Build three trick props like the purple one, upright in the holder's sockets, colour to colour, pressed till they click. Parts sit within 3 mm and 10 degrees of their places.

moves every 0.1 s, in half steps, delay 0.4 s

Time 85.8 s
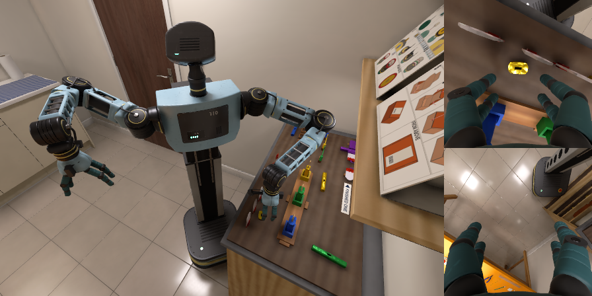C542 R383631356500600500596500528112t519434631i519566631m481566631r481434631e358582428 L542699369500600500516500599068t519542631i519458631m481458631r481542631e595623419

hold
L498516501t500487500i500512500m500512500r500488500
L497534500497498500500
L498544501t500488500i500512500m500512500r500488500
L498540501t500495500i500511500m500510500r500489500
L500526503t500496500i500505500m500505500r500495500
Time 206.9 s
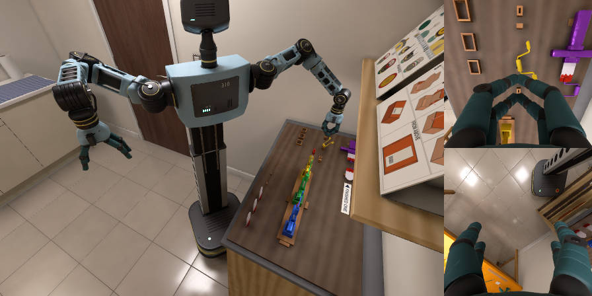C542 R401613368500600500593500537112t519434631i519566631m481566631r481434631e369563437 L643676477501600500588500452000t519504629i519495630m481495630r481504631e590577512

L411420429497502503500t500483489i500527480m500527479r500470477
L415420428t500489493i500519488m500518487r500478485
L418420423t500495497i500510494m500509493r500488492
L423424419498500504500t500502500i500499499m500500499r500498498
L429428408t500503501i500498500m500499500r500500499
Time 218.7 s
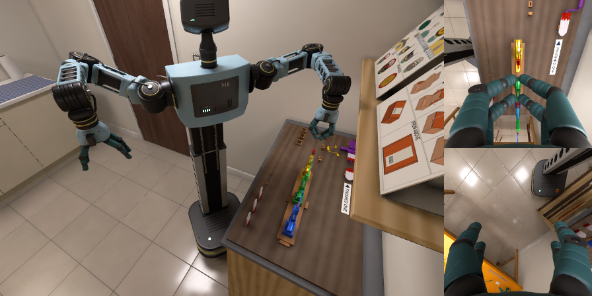C542 R400613368500600500593500537112t519434631i519566631m481566631r481434631e369563437 L599636419499600497588500452000t519506628i519494627m481493628r481504627e602579497

Lt500497499i500505498m500506497r500494497
Lt500504502i500495503m500497502r500504502
Lt500504502i500494503m500496502r500505502
Li500495502
Lt500496498i500505497m500506497r500494497
Lt500483491i500524486m500524486r500477486
Lt500474482i500536472m500536472r500464471
Lt500478486i500530477m500531476r500469475
Lt500485491i500522485m500524484r500477484
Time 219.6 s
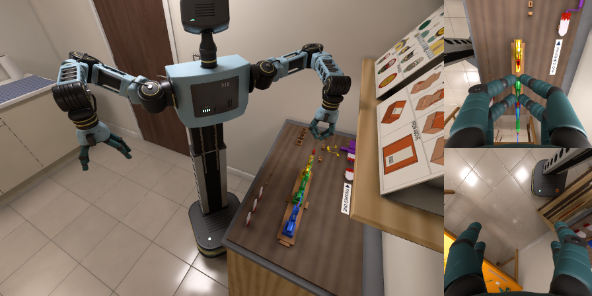C542 R400613368500600500593500537112t519434631i519566631m481566631r481434631e369563437 L599636419499600497588500452002t519509630i519491628m481490629r481507628e602579497

Lt500491496i500514492m500515491r500485491
Lt500496498i500508496m500509495r500492495
L502504509t500501499i500502498m500503497r500498497
L509512519t500512502i500488502m500490502r500512502
L519526539500498500500t500522503i500477504m500479504r500524504
L529540557500496500500i500477504m500478504r500525504
L541556576500494500500t500512502i500485503m500485503r500517503
L550568587500492500500t500503500i500495501m500494501r500506501
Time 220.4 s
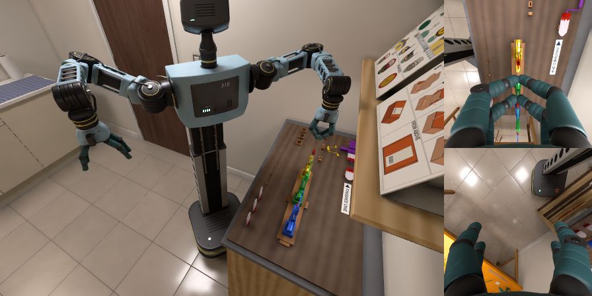C542 R400613368500600500593500537112t519434631i519566631m481566631r481434631e369563437 L600637420499600497588500452000t519509628i519494626m481492627r481506627e601578498

L557574591502492499500t500499500m500499500
L562578592502490499500t500498500i500501500m500502500r500498500e467484535
L564580588502490499500t500498500i500502500r500498500
L567584585502488499500t500498500m500503500r500498500
L570584580502488499500i500502500r500498500
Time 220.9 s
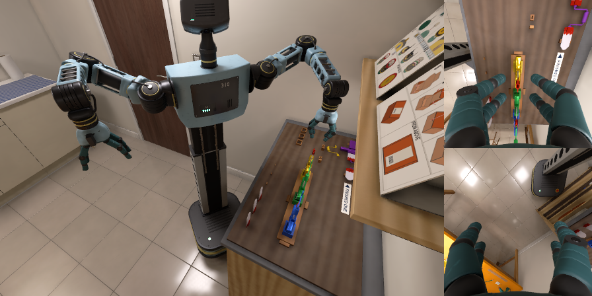C542 R400613368500600500593500537112t519434631i519566631m481566631r481434631e369563437 L608648434499600497590500456038t519527631i519473631m481472631r481528631e593572507

L572586575503488497500r500498500
L575588570503488497500t500499500m500501500
L577588566503488497500i500501500m500501500
L580590563503488497500t500499500m500501500r500499500
L583588560502490499500m500501500
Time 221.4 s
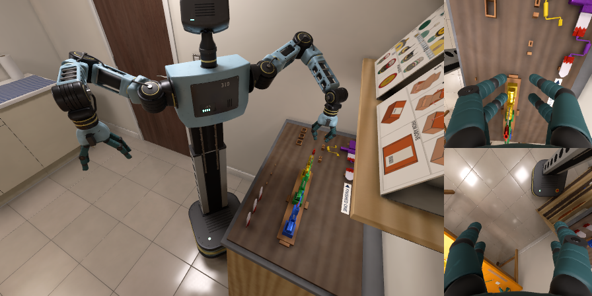C542 R400613368500600500593500537112t519434631i519566631m481566631r481434631e369563437 L623666452499600498593501463033t519525631i519475631m481475631r481525631e591571510

L583588558502490499500t500499500i500501500m500501500r500499500
L583588555502492499500m500501500r500499500
L579584550502492496500
L572576543502494496500
L556560530
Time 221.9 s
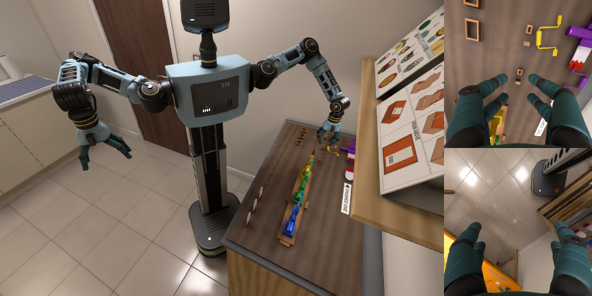C542 R401613368500600500593500537112t519434631i519566631m481566631r481434631e369563437 L639685465498600499596501471031t519524631i519476631m481476631r481524631e598578503

L538544519500496497500
L519528507
hold
hold
hold
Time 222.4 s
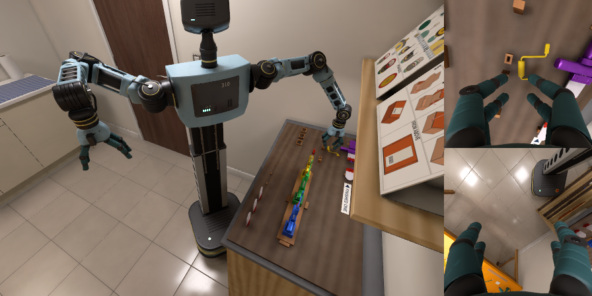C542 R401613368500600500593500537112t519434631i519566631m481566631r481434631e369563437 L653700474499600500597501475030t519523631i519477631m481477631r481523631e604589492

hold
L500498500
L499502498
L493510495502502499500
L491520492
L492528494
L495532497
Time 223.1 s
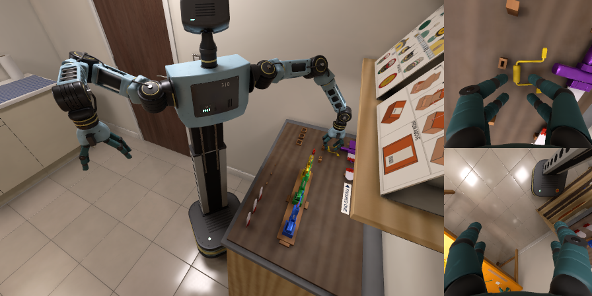C542 R401613368500600500593500537112t519434631i519566631m481566631r481434631e369563437 L654702475500600500597500475030t519523631i519477631m481477631r481523631e605590490

L497528500
L500522500
hold
Li500500501
L499502498
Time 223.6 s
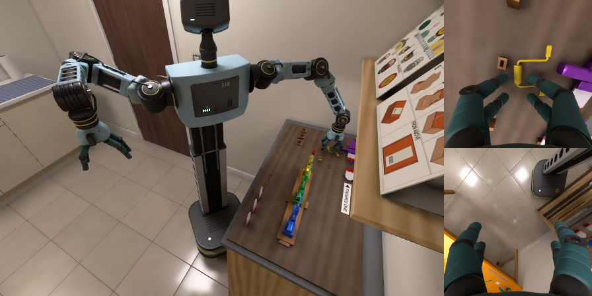C542 R401613368500600500593500537112t519434631i519566631m481566631r481434631e369563437 L653707474500600500597500474030t519523631i519477631m481477631r481523631e606593487

hold
hold
Lt500490500i500509500m500510500r500491500
Lt500487500i500512500m500512500r500488500
Lm500512500r500488500
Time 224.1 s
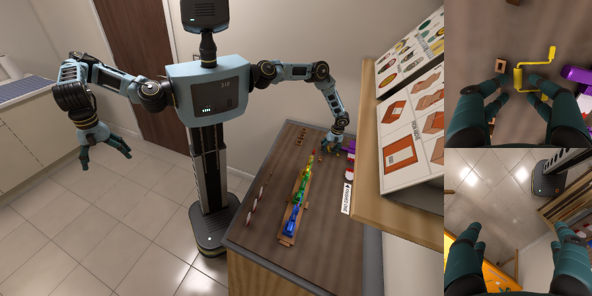C542 R400613368500600500593500537112t519434631i519566631m481566631r481434631e369563437 L653708474500600501597500474030t519523631i519478631m481477631r481523631e606594486

Lt500495498i500509497m500509497r500492497
Lt500489495i500518492m500517493r500484493
Lt500484491i500526486m500523487r500477487
L499496498t500481490i500528484m500524486r500477487
L499486498500500500500i500529483m500521487r500480487
L497468500
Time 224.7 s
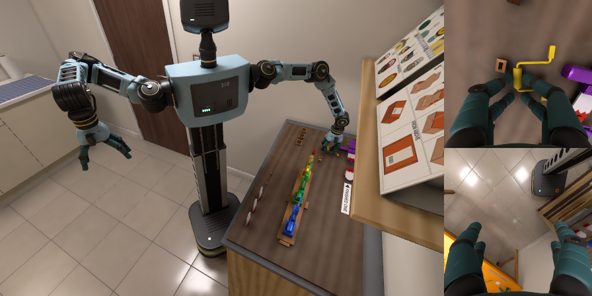C542 R400613368500600500593500537112t519434631i519566631m481566631r481434631e369563437 L653709474500600501597500474010t519513631i519486631m481489630r481511630e606594486

L494448502500506500500
L483432505500516500500
L460422509500534500500e467448577
L438424512500550500500e455442582
L417436512498562501500e451444578
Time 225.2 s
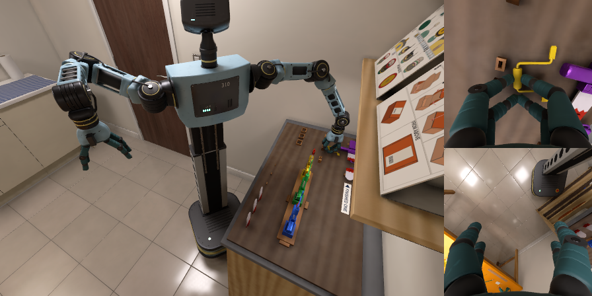C542 R401613368500600500593500537112t519434631i519566631m481566631r481434631e369563437 L653706473500600501597500474007t519511630i519488631m481495628r481505627e606591489

L407458507500572503500e455452561
L404484500500576503500
L403508492500578503500
L406526490500576503500
L409536490500576503500
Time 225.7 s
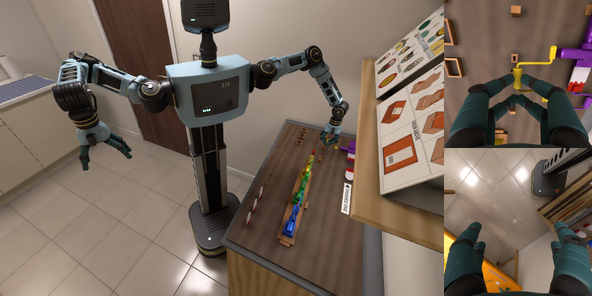C542 R401613368500600500593500537112t519434631i519566631m481566631r481434631e369563437 L643692475501600501585499447007t519511630i519488631m481495628r481505627e597580504

L408544493500576503500
L408550496498574501500
L411556496498566501500i500530482
L422556497498554501500
L445548498498536501500
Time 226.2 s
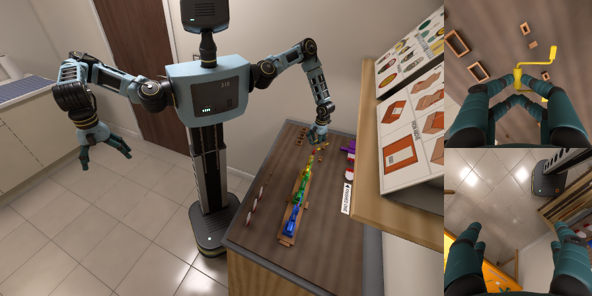C542 R400613368500600500593500537112t519434631i519566631m481566631r481434631e369563437 L624694474501600501544500410007t519511630i519488631m481495628r481505627e595576506

L465536499500522500500
hold
hold
hold
hold
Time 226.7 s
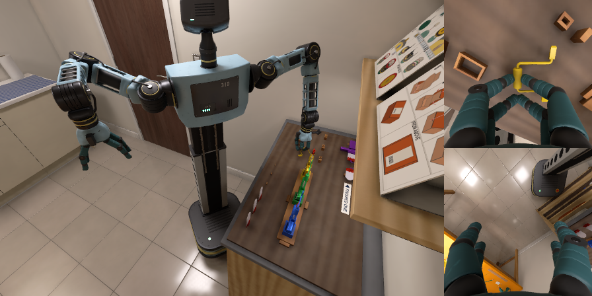C542 R400613368500600500593500537112t519434631i519566631m481566631r481434631e369563437 L608705474500600500505500400007t519511630i519488631m481495628r481505627e599580501

L500500500
L500504500
L500508500
L500510500
L500510500
hold
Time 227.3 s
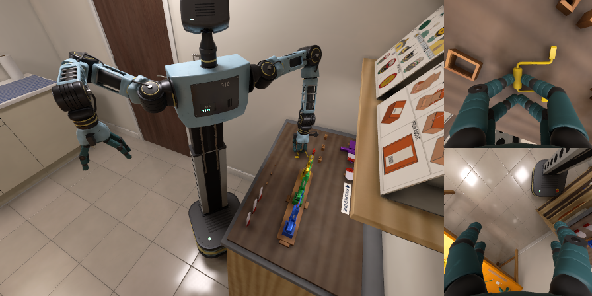C542 R400613368500600500593500537112t519434631i519566631m481566631r481434631e369563437 L607707474500600500502500400007t519511630i519488631m481495628r481505627e600581501

hold
L500500500
hold
hold
hold
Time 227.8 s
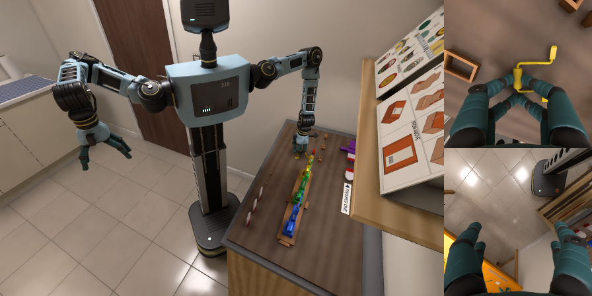C542 R400613368500600500593500537112t519434631i519566631m481566631r481434631e369563437 L607709474500600500502500400007t519511630i519488630m481495628r481505627e600582500

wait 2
Lt500488495i500522489m500515492r500486492
Lt500496499i500507498m500504498r500496498
Lt500501500i500499500m500499500r500501500
Lt500503500i500497500m500497500r500503500
Lt500505499i500495499m500494500r500506500
Lt500511500i500490500m500488502r500512502
Li500490500m500487502r500513502
Lt500506501i500493501r500511503
Li500495501m500493502
Lm500496501r500504501
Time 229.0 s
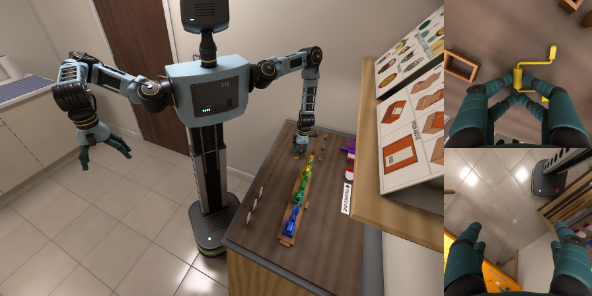C542 R400613368500600500593500537112t519434631i519566631m481566631r481434631e369563437 L607709474500600500502500400015t519515630i519484630m481490628r481509628e600582500

L500498500i500497501
L500492500
L500482500
L500464500i500501499
L498452501
